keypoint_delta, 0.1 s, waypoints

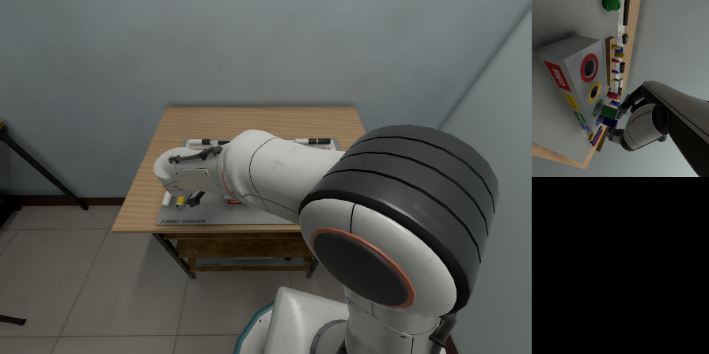R 50 511 416, 88 46 -10, 8 7 99, 6, tips 30 45 177, 30 93 178, 8 51 103, -13 47 96, -28 48 88. Camera 1435, 0 78 63, 100 0 0

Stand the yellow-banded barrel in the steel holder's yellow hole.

R497475504487516487492513495t501500500i500500500m500500500r500500499l501500501
